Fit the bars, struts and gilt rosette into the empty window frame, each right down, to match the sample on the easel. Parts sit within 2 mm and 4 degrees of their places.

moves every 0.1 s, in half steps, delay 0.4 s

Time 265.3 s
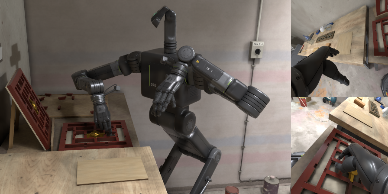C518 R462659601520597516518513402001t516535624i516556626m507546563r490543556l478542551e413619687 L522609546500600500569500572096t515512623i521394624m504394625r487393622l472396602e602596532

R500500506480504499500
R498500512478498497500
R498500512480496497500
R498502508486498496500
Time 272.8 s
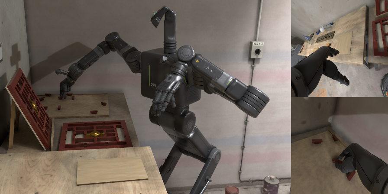C518 R371659736479597487447500585001t514535624i516556626m507544568r490540560l479540555e453574756 L522609546500600500569500572096t515512623i521394624m504394625r487393622l472396602e602596532

R544468382502436496500r499501499e522490507
R546476376502432496500
R544482372502432496500
R546486374502432496500m500501499r500501499l500501500
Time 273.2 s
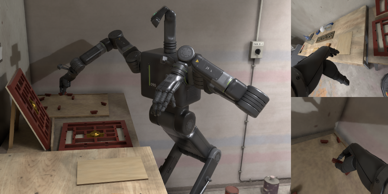C518 R374650727483597484434501575001t515535625i516556626m507544565r491541557l479541552e457570757 L522609546500600500569500572096t515512623i521394624m504394625r487393622l472396602e602596532

R546490372502432496500
R548490372502430496500
R546492372502432496500
R546494372502432498500
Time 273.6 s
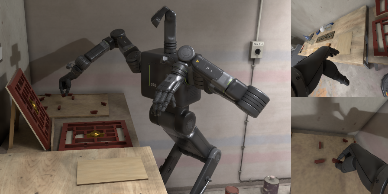C518 R384645703493598480408502539001t515535625i516556626m507544563r490542557l478541551e460568757 L522609546500600500569500572096t515512623i521394624m504394625r487393622l472396602e602596532

R546496370502432498500
R546498372504432498500
R548498372504432498500
R548500374504432500500
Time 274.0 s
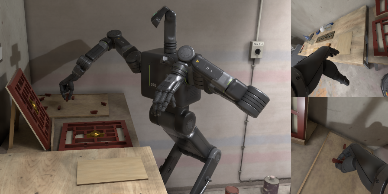C518 R393644679505598482400504493001t515535625i516556626m507545563r490543556l478542551e454570755 L522609546500600500569500572096t515512623i521394624m504394625r487393622l472396602e602596532

R548502372502432500500
R548504372502432500500
R548504372502432500500e420594399
R548504372504432502500e428590384
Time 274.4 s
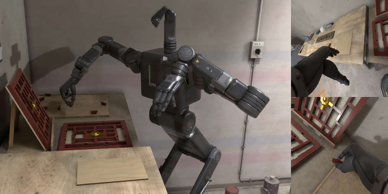C518 R403644655513599489414506450001t515535625i516556626m507545563r490543556l478542551e440578749 L522609546500600500569500572096t515512623i521394624m504394625r487393622l472396602e602596532

R548506372504434504500e438578372
R552512372502434502500
R550516376502434502500
R548522384502438502500
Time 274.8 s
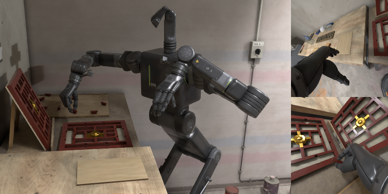C518 R412645630516599498445507417001t515535625i516556626m507545563r490543556l478542551e424597733 L522609546500600500569500572096t515512623i521394624m504394625r487393622l472396602e602596532

R543526398500444504500t503514495
R530534431500462504500
R515534463498480502500
R506524490
